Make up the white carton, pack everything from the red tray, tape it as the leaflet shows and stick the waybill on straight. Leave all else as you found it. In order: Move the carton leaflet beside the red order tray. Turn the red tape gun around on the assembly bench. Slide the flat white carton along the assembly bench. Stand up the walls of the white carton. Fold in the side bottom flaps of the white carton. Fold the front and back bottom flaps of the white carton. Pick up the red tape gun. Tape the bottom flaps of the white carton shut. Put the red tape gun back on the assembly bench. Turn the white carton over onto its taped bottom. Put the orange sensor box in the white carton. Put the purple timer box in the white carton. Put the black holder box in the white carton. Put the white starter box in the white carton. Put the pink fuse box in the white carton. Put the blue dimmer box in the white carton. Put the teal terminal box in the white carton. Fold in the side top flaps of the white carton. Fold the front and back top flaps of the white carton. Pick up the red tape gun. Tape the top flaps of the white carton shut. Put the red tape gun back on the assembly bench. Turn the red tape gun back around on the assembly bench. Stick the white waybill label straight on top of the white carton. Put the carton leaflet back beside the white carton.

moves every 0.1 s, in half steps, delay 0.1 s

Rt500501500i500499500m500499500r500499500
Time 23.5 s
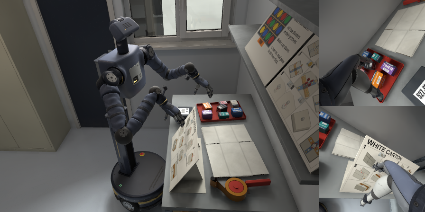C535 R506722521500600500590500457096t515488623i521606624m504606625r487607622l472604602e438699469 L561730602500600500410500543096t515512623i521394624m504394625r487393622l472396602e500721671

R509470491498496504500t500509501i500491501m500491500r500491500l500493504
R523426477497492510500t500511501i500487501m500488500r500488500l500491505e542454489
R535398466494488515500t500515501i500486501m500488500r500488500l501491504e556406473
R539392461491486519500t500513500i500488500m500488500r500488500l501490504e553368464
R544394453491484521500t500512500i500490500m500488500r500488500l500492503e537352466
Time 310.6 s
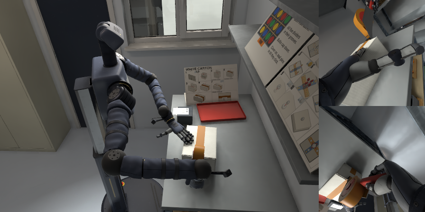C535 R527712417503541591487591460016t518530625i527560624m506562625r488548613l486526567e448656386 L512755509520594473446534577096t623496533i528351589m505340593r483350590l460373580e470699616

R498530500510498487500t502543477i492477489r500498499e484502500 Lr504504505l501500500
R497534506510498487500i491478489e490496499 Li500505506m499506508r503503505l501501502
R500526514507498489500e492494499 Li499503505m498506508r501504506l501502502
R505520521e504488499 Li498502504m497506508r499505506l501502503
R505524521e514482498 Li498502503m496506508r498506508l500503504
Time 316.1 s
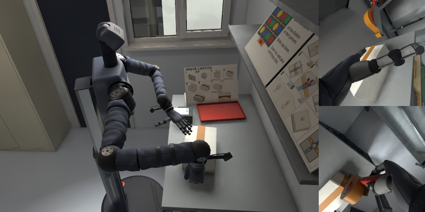C535 R524696407501562579489578439016t517533624i518564625m506564624r488546612l486525566e445650385 L510734519517596478443528577096t623496533i527357597m504348604r483356599l461376584e474680630

L505424601m500497497l499498498
L507424602m500500499
L507424600i500500501l499499498
L507426602i500501501m500497496l500498498
R500498500 L509428600i500500501m500497496e433384550
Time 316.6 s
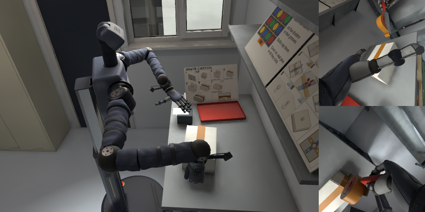C535 R524697407501562579489578439016t517533624i518564625m506564624r488546612l486525566e445651385 L512712548516596478443527578096t623496533i527357597m504347603r483356598l461376584e460653650

L508432592
L507436584i500499499m500499499l500501501e432418524
L507436586m500502502l500502502e420462524
L505432589m500502502l501502503
L502428595m500501501
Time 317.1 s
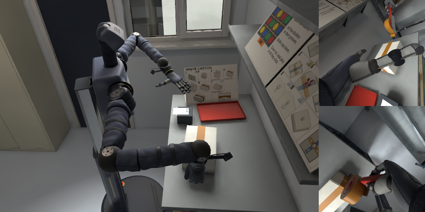C535 R524697407501562579489578439016t517533624i518564625m506564624r488546612l486525566e445651385 L514696569516596478443527578096t623496533i527357597m504345601r483356598l461376583e440637658

L503426599m500501500
L505424601l500499499
L507424602l499498498
L509424602500500500500m500500501
L509426602m500501502l499499498
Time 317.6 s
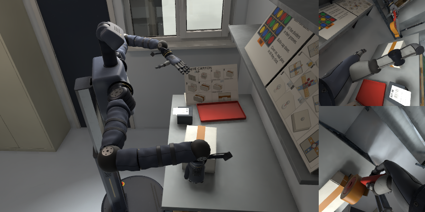C535 R524697407501562579489578439016t517533624i518564625m506564624r488546612l486525566e445651385 L515674598517596478444528578096t623496533i527356597m504347601r483356598l461375583e423639660

L506442581m500500501l499498498
L503472543
Lm500499499
Ll501501501
L500500498l501502503
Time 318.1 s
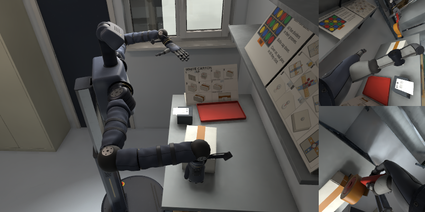C535 R524697408501562579489578439016t517533624i518564625m506564624r488546612l486525566e445651385 L516667608516596478444528578096t623496533i527356597m504347602r483356598l461374582e421639660

Ll501502503
hold
R498498504 Ll500500499
L500500502
Ll500500499
